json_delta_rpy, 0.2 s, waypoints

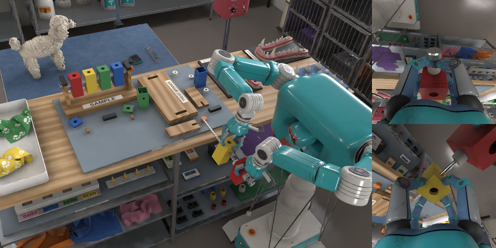R 431 -88 187, 21 -10 -97, 97 12 20, 43, tips 0 -28 122, 28 0 123, 0 28 122, -29 0 122. L 426 56 131, 2 -25 -97, 64 75 -18, 36, tips 0 10 121, 10 0 123, 0 -40 123, -39 0 123. Base. Camera 1106 728 1256, -36 -63 -69, -89 45 6

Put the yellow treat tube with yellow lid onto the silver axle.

{"right": {"position": {"x": -0.3, "y": -0.1, "z": -0.1}, "rotation": {"roll": 0.1, "pitch": 0.0, "yaw": 0.0}, "grip": 0.23, "thumb": {"thumb_x": 0.0, "thumb_y": 32.2, "thumb_z": -18.2}, "index": {"index_x": -45.0, "index_y": 0.0, "index_z": -33.9}, "middle": {"middle_x": -2.0, "middle_y": -43.9, "middle_z": -33.0}, "ring": {"ring_x": 43.8, "ring_y": 0.0, "ring_z": -33.9}}, "left": {"position": {"x": 0.1, "y": -0.1, "z": 2.6}, "rotation": {"roll": -0.6, "pitch": 0.0, "yaw": 0.1}, "grip": 0.18, "thumb": {"thumb_x": 1.0, "thumb_y": -26.3, "thumb_z": -21.5}, "index": {"index_x": -39.5, "index_y": 1.0, "index_z": -42.6}, "middle": {"middle_x": 3.0, "middle_y": 48.0, "middle_z": -26.0}, "ring": {"ring_x": 47.0, "ring_y": 2.0, "ring_z": -26.0}}, "base": {"forward": 0.4, "left": 0.0, "turn_left": -0.1}}
